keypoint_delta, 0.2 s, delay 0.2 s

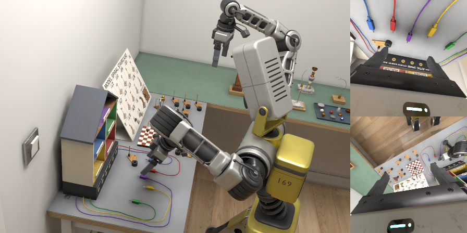R 260 669 1494, 0 100 0, -40 0 -92, 110. L 18 1055 1277, -49 87 8, -16 0 -99, 103. Base. Camera 1142, 7 54 84, 99 -12 0

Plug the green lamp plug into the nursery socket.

R500500500 L494512443514504545500504453
